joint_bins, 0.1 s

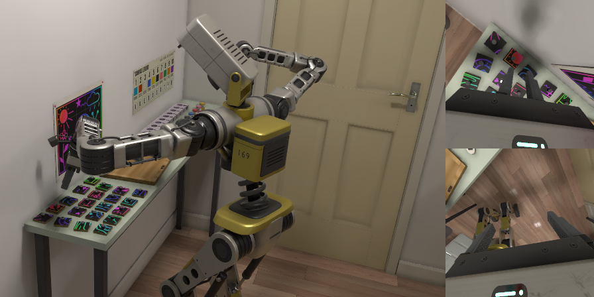R joints -4 107 34 131 -57 100 -131, 269 -300 257, 0 0 -100, 0 -100 0, 110. L joints 108 86 -113 121 -112 84 -92, 382 423 90, 22 27 -94, 77 -64 0, 25. Torso joints 354. Base. Camera -942 1292 904, 57 -72 -39, -76 -65 9

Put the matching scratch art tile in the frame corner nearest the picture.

128 128 128 128 128 128 128 255 123 129 126 122 124 120 129 59 128 128 128 128
